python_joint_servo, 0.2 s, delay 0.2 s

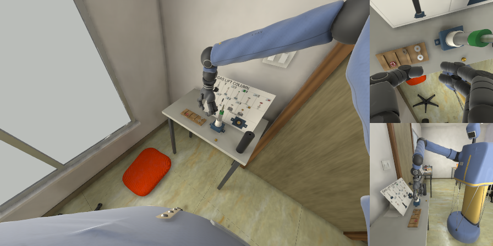R joints 110 7 -121 91 -64 21 -56, 770 76 143, -4 -3 -100, -65 -76 5, 34, tips 0 -29 158, 15 28 160, -15 27 160. Torso joints 663. Base. Camera 133 21 717, 64 20 -74, 30 -95 0
arm.servo_j([1.916, 0.116, -2.106, 1.596, -1.111, 0.360, -0.980])
arm.gripper.move(0.034)
arm.move_thumb(0.000, -0.029, 0.158)
arm.move_index(0.015, 0.028, 0.160)
arm.move_middle(-0.015, 0.027, 0.160)
torso.move(0.663)
base.move(0.000, 0.000, 0.000)

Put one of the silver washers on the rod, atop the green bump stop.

arm.servo_j([1.829, 0.046, -2.178, 1.508, -0.997, 0.290, -1.233])
